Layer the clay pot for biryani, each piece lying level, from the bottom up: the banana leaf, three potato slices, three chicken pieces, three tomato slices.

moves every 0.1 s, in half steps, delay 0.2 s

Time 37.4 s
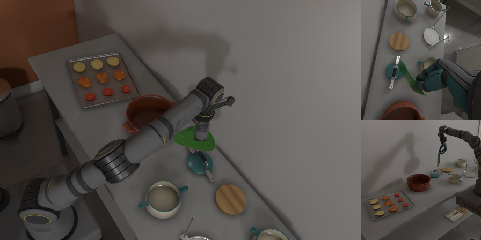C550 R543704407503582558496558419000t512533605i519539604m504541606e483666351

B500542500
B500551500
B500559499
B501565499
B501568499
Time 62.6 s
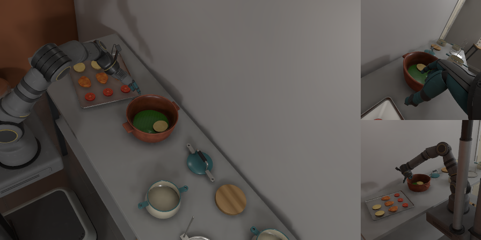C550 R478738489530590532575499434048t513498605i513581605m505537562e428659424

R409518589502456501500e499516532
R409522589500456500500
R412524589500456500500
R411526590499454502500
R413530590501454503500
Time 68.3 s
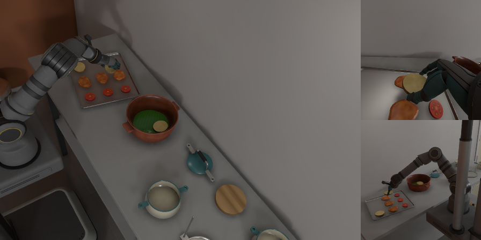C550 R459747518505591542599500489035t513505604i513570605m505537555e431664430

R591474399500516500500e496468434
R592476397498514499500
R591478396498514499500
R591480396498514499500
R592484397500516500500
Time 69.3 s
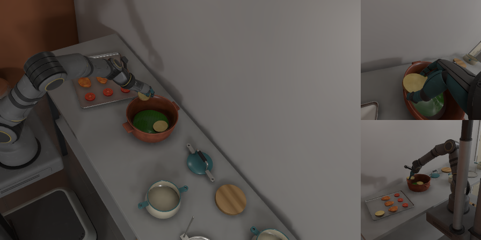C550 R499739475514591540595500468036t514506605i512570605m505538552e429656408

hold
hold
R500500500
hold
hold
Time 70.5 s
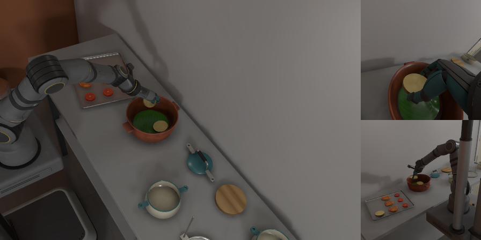C550 R502742471514591540594500467036t513506604i512570605m505538552e431656407

R510594499
R506590499
R504576498
R501554498
R501534498
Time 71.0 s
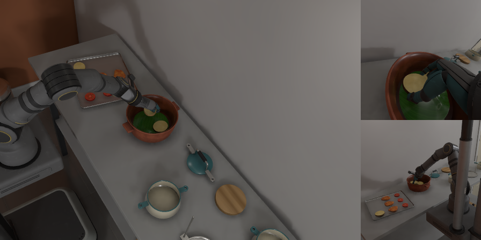C550 R503759471514591540594500467036t513506604i512570605m505538552e441666409

R500518500
hold
hold
hold
Rt501509500i501492500
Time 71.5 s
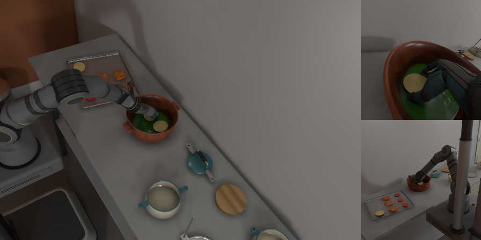C550 R504765471514591540594500467036t513506604i512570605m505538552e443669410

Rt500503500i500497500
Rt500499500i500501500
Rt500499500i500501500
Rt500498500i500502500
Rt500498500i500502500
Rt500495500i500506500m500500502
Rt500495500i500506500m500499505
Rt500498500
Rm500500505
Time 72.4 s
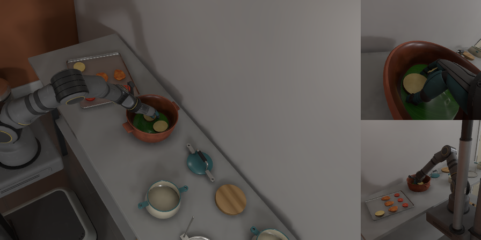C550 R504765471514591540594500467046t513499604i512578605m505537555e443669410

Rm500500505
hold
Rm500499503
hold
Rm500500501
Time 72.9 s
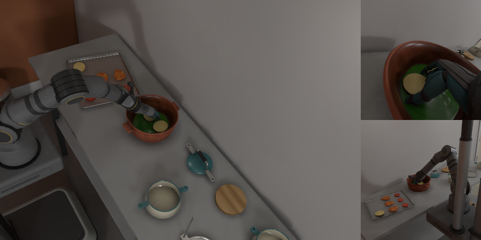C550 R504765471514591540594500467045t513500604i512579605m505537562e443669410

Rm500500501
R500494500
R500470500
R498438499500498500500
R491406499497494501500
R478390501496490502500e437436480
R454394516494486501500e431438483
R430412532494482501500
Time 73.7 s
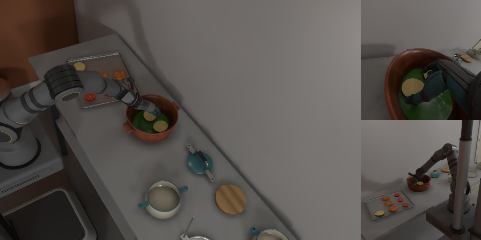C550 R503754471513591539595500469045t513500604i512579605m505537562e435660408

R409442552493482500500
R398470561493484503500
R394490568493488503500
R393500570496488502500
R392506571497490501500
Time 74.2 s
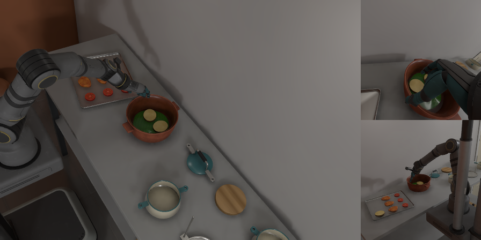C550 R485739480508593536598499480045t513500604i512579605m505537562e423652410

R392510571497490501500
R393512573494490501500
R394512571494490501500
R396514572496490502500e513522548
R393514573497490501500e513526555
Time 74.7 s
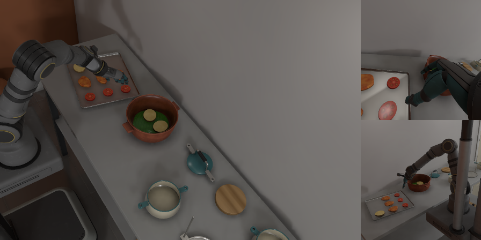C550 R459741497505594533599499489045t513500604i512579605m505537562e421653418

R396516572497492501500
R393516573497492501500
R396518572496492502500
R396520572497490501500
R398526573497492501500
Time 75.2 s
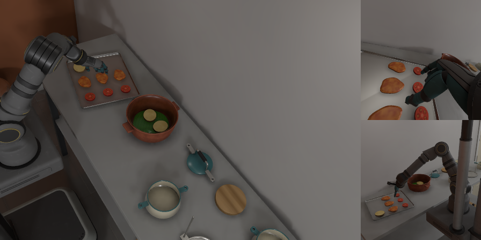C550 R437744511502595531600499495045t513500604i512579605m505537562e423659432

R403534572497492501500
R425540559499494502500
R450540542
R477528521
R492514509
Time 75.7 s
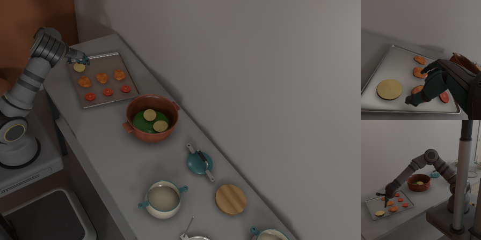C550 R416752527500596529600500500045t513500604i512579605m505537562e418670448

hold
hold
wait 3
R504496498
hold
hold
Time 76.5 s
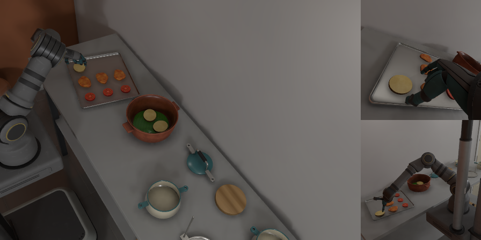C550 R415754528500596530600500501045t513500604i512579605m505537562e418672449

hold
R501512510500504500500
R502526523500508500500
R503540533498510499500
R502544534500510500500
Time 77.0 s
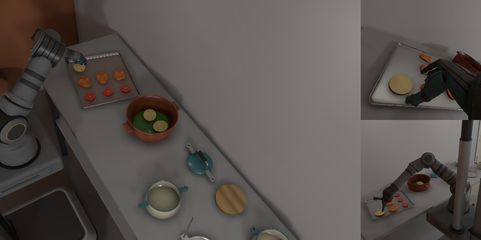C550 R415755530500596529600500499045t513500604i512579605m505537562e417674451

R504544528500508500500
R502540523500506500500
R501534513
R500526507
R501514503
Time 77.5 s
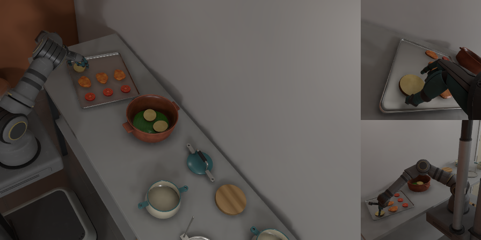C550 R415765536502596528600500493045t513500604i512579605m505537562e414683458

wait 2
Rt500504500i500497500
Rt500506500i500495500
Ri500495500
Rt500506500i500495500
Rt500506500i500494500
hold
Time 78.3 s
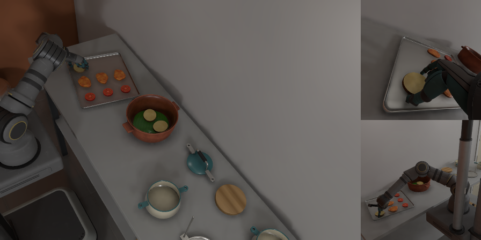C550 R415766537502596529600500493039t513503604i512574605m505537562e414685459

Rt500505500i501494500
Rt500503500i501497500
Rt500507500i501493500m500500498
Rt500512500i501489500m500500497
R501498498
R502486497500502500500t500513500i500488499m500500497
R506468494m500500497
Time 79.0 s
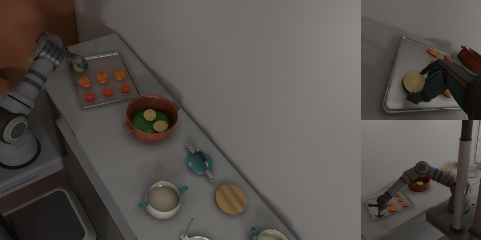C550 R415766537502596529600500493035t513506604i513570605m505537560e414685459

R523442479502510501500
R543428458502516501500m500500497
R564432436500526500500
R576444423498532499500e536450447
R585458416500534500500m500500498
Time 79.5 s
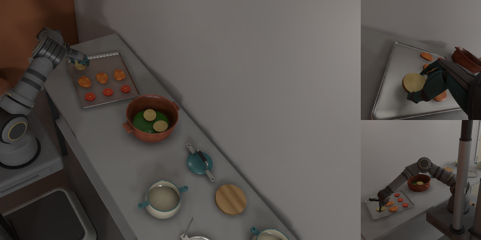C550 R423754529505596529598500482034t513507605i512569605m505537556e417676453

R588466411500536500500
R591470411500536500500
R589472410498536499500m500501498
R591474411498534499500
R589476410497534501500
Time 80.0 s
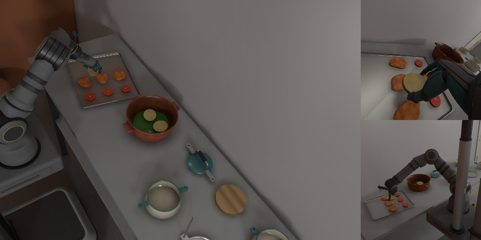C550 R441748512512595527591500459034t513507605i512569605m505537554e424666440

R592478409499534502500
R591478411500534500500
R591478411500534500500
R589480410500534500500
R591482411500536500500
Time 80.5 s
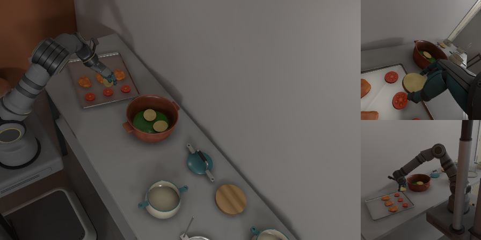C550 R461743492518596523578500437034t513507605i512569605m505538553e426660428

R592484409498536499500
R591484411498536499500
R592484409498534499500e518502467
R591490411500534500500
R588496411500532500500
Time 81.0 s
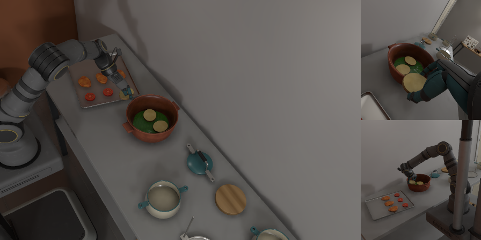C550 R483739471524596516556500417034t513507605i512569605m505538553e429658420

R575506425500524500500
R558512442500514500500
R534510465500506500500
hold
hold
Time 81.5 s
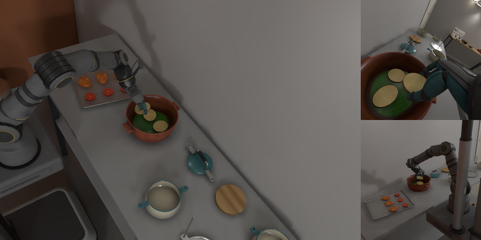C550 R496740458526596513544500410034t513507605i512569605m505538553e433660415

R500500500
hold
hold
hold
R500500500
R499500502
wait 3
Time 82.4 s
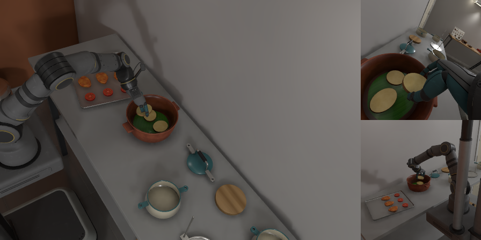C550 R496740457526596513544500410034t513507605i512569605m505538553e433660415

R501526491
R502552485
R503582480
R503592483
R501590487
R501578491
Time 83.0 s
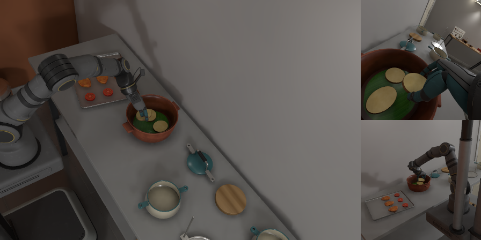C550 R497750455526596513544500410034t513507605i512569605m505538553e437664416

R500556496
R501538498
R501518498
hold
hold
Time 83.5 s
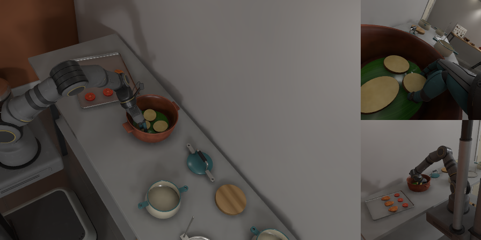C550 R497765454526596513544500410034t513507605i512569605m505538553e441670419

hold
Rt500509500i501492500
Rt500503500i500497500
Rt500499500i500501500
Ri500501500
Rt500498500i500502500
Rt500498500i500502500
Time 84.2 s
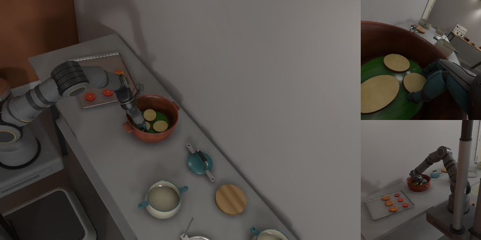C550 R497765454526596513544500410037t513505605i512572605m505538553e441670419

Rt500494500i500507500m500500502
Rt500495500m500499505
Rt500498500i501504500m500498506
Rm500499506
Rm500500505
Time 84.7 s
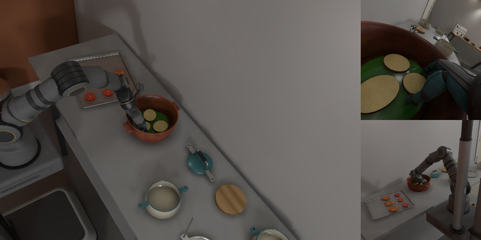C550 R497765454526596513544500410045t513500605i512578605m505537557e441670419

hold
hold
R499470502500498500500m500500501
R499440506500492500500m500500501
R493416515501480498500
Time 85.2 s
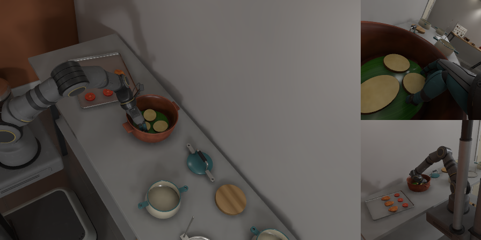C550 R497764454526596513544500410044t513501605i513578605m505536562e441669418

R487414525503468499500
R482424533504460498500
R478436538504456498500
R476448542504456498500
R472454544504456500500e463470479
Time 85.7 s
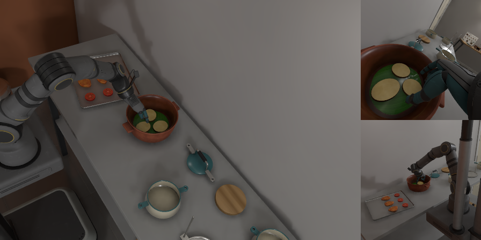C550 R494747459523595520563501423044t513501605i513578605m505536562e431658414

R467462550504456500500
R461468556504454500500
R455478561506454499500
R451486564506456499500
R447496566506456499500
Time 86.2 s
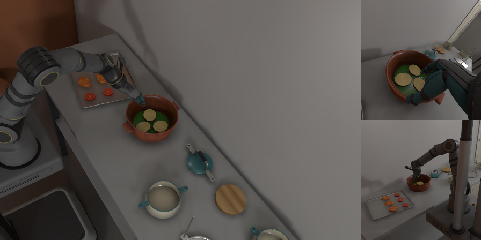C550 R486739471515594530586503448044t513501605i513578605m505536562e423652410

R443502568506456499500
R444508567504456498500
R443512566504456498500
R444516564504456500500
R445520562504456500500
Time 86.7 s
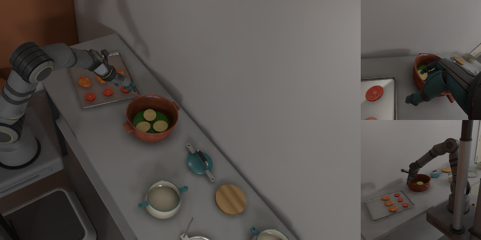C550 R473739486506593536598502480044t513501605i513578605m505536562e421651412

R447522561504456500500
R449524560506456499500e524516510
R450524558506456499500
R450528558506456499500
R447534561506454499500
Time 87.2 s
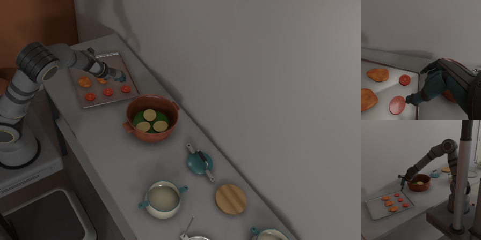C550 R460744500493592539599502513044t513501605i513578605m505536562e424654415

R447540561506456499500
R457546553503466499500
R467546541503478499500
R481532526502488501500
hold
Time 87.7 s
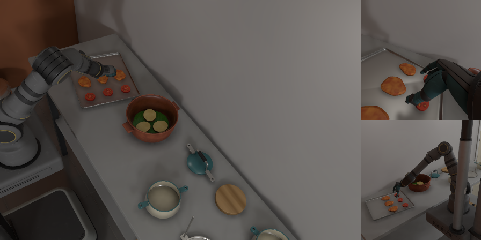C550 R450753512483591538591500541044t513501605i513578605m505536562e432661421

hold
hold
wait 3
R504498498
hold
hold
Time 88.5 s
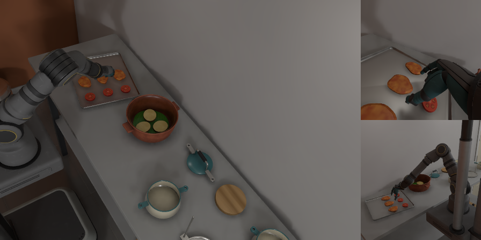C550 R448755513482591538590500543044t513501605i513578605m505536562e434663422

hold
R494510513
R489522526e518528523
R484534537
R486538538
R487540532
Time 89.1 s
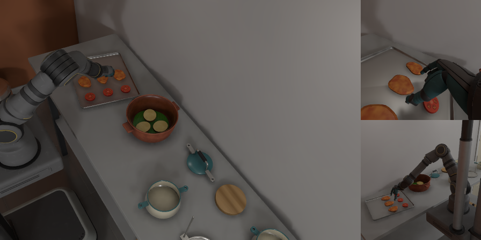C550 R447757516482591538590500543044t513501605i513578605m505536562e436666425

R490538524
R493532515
R496524510
hold
hold
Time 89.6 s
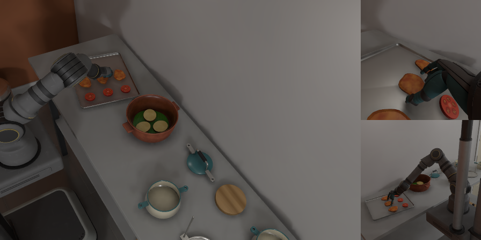C550 R445765522481591538590500543044t513501605i513578605m505536562e438674431

R501500498
Rt500501500
hold
Rt500502500i500497500
Rt500507500i500492500
Rt500511500i500488500
Rt500508500i500494500
Rt499504500i500496500
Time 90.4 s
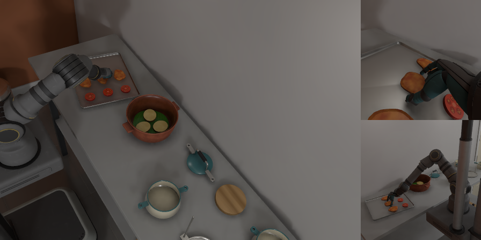C550 R445766523481591538590500543033t514507605i513570605m505536562e439674432

Rt499507500i500492500m500500498
Rt500510499i501489499m500500497
R501488498t500511499i501489499
R504472498500502500500t500512498i501489498m500500497
R510448492501508498500t500507499i500494499m500500497
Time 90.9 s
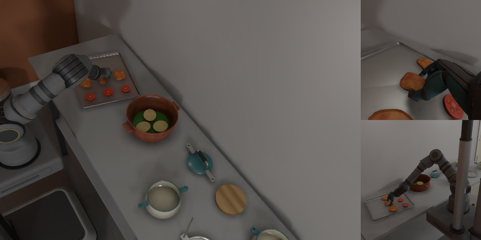C550 R445766522481591538590500543023t513513604i513562605m505537560e438674432

R518434483501518498500t499499500i499501500e478456475
R529432469500528500500t499499501
R537436459500538500500m500500502
R544446452500544500500m500500503
R547454451500546500500i500498500m500500503
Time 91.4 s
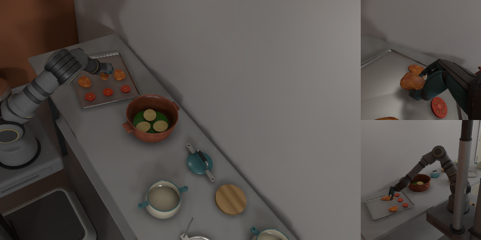C550 R449754518488591541596500529024t512513605i513564605m505536557e434665426

R550460451499546502500m500500502
R551460449500544500500m500500502
R554462447500546500500
R557462443500546500500
R560464441498546499500
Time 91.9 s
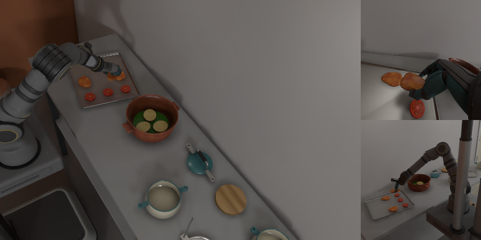C550 R462743506504590543600500491024t512513605i512564605m505536561e428658422

R561464439498544499500
R563468438500544500500
R565472437500546500500e502498485
R564478439500546500500
R563482440500546500500
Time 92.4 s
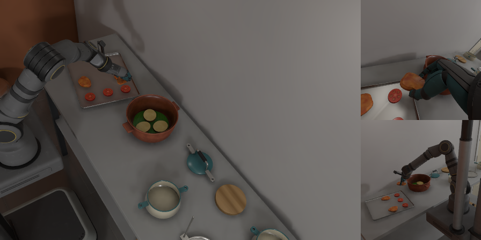C550 R474737494517590539592500461024t512513605i512564605m505536561e426655418

R560490445500544500500
R558496449500546500500
R555504450497546501500
R554508451498546499500
R553516453500542500500
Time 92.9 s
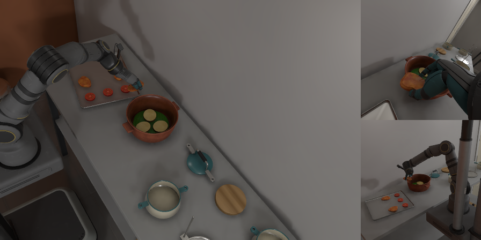C550 R489735481530591530571500429024t512513605i512564605m505536561e429658418

R554522456500538500500
R550524458500530500500
R542524463500522500500
R528516475
hold
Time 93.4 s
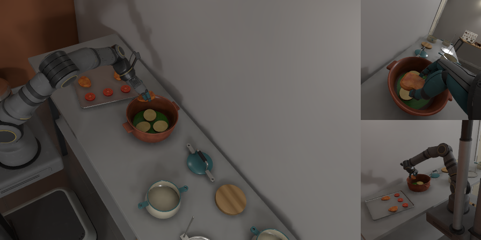C550 R499739472536591522553500415024t512513605i512564605m505536561e435663420

hold
hold
R503522499
R507548500
R510576499498500499500
R510586499
